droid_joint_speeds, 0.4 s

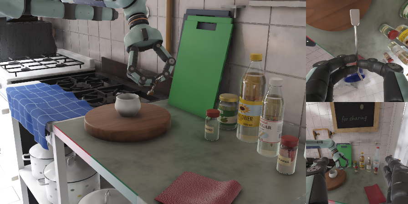R joints -24 15 -4 133 119 53 -85, 560 85 427, 57 82 -7, 82 -57 -9, 152, tips 0 -92 177, 15 90 178, -15 90 178. L joints 70 52 78 87 152 -74 48, 652 426 192, 33 -41 -85, 90 41 15, 0, tips 0 13 158, 15 -9 160, -15 -9 160. Torso joints 513. Camera 792 -493 429, -15 94 -30, 99 16 0

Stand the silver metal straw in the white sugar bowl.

[0.00, 0.00, 0.00, 0.00, 0.00, 0.00, 0.00, 0.00, 0.000, 0.000, 0.000, 0.000, 0.000, 0.000, 0.000, 0.000, 0.000, 0.45, 0.02, 0.34, 0.17, -0.03, 0.19, 0.41, 1.00, 0.000, 0.000, 0.000, 0.000, 0.003, -0.001, 0.000, 0.000, 0.000, -0.001]
